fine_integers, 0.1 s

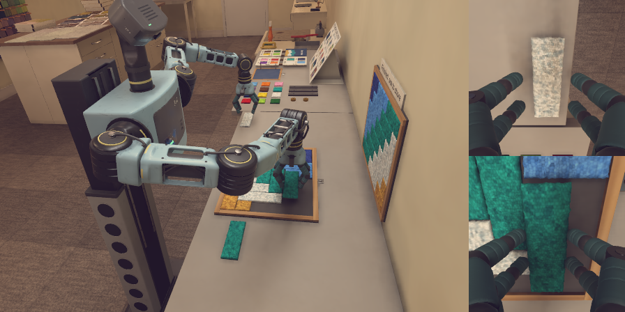R 459 89 49, 0 0 -100, 100 0 0, 43, tips 19 -30 131, 19 30 131, -19 30 131, -19 -30 131. L 228 613 65, 0 -1 -100, -100 0 0, 51, tips 19 34 131, 19 -34 131, -19 -34 131, -19 34 131. Base. Camera 480 -797 711, -19 82 -53, 98 18 -7
45889,8949,4912,-22233,-22175,24,4346,1864,-3001,13105,1857,2966,13111,-1857,2965,13109,-1857,-2993,13096,22827,61301,6459,22101,-22206,51,5131,1866,3356,13078,1857,-3396,13132,-1857,-3390,13124,-1857,3388,13116,0,0,0

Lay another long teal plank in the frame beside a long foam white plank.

45768,9151,4683,-22220,-22164,-37,2867,1864,-2707,13074,1857,2369,13011,-1857,2477,13018,-1857,-2449,12995,22817,61879,6501,22130,-22249,-65,5154,1866,3318,13081,1857,-3390,13129,-1857,-3345,13127,-1857,3374,13117,-2,11,-1
